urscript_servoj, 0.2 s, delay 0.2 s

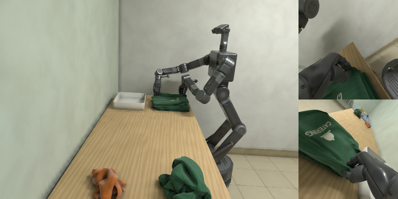R joints 61 25 -67 59 98 -66 -68, 541 -107 85, 0 3 -100, 4 100 3, 5, tips 18 39 124, 21 59 126, 4 58 125, -13 56 122, -28 57 110. L joints 29 11 -59 109 -134 76 160, 285 -103 86, 0 -3 -100, -3 100 -3, 0, tips 15 -44 122, 21 -59 126, 4 -59 126, -13 -55 122, -28 -57 109. Torso joints 377. Base. Camera 581 2065 678, 2 -96 -29, -100 -4 5
servoj([1.0657, 0.4448, -1.1697, 1.0241, 1.7160, -1.1551, -1.1851]) # right
rq_move(242) # right
set_thumb([0.018, 0.039, 0.124]) # right
set_index([0.021, 0.059, 0.126]) # right
set_middle([0.004, 0.058, 0.125]) # right
set_ring([-0.013, 0.056, 0.122]) # right
set_little([-0.028, 0.057, 0.110]) # right
servoj([0.5130, 0.1941, -1.0303, 1.8958, -2.3358, 1.3212, 2.7985]) # left
rq_move(255) # left
set_thumb([0.015, -0.044, 0.122]) # left
set_index([0.021, -0.059, 0.126]) # left
set_middle([0.004, -0.059, 0.126]) # left
set_ring([-0.013, -0.055, 0.122]) # left
set_little([-0.028, -0.057, 0.109]) # left
set_torso([0.377])
set_base([0.000, 0.000, 0.0000])

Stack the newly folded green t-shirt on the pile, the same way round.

servoj([1.0640, 0.4499, -1.1680, 1.0266, 1.7163, -1.1572, -1.1880]) # right
rq_move(195) # right
set_thumb([0.014, 0.028, 0.124]) # right
set_index([0.021, 0.064, 0.125]) # right
set_middle([0.004, 0.064, 0.125]) # right
set_ring([-0.013, 0.063, 0.122]) # right
set_little([-0.028, 0.066, 0.110]) # right
servoj([0.5123, 0.1858, -1.0344, 1.8891, -2.3426, 1.3189, 2.8001]) # left
rq_move(198) # left
set_thumb([0.015, -0.029, 0.124]) # left
set_index([0.021, -0.064, 0.125]) # left
set_middle([0.004, -0.064, 0.125]) # left
set_ring([-0.012, -0.064, 0.122]) # left
set_little([-0.027, -0.065, 0.109]) # left
set_base([0.000, 0.000, 0.0001])
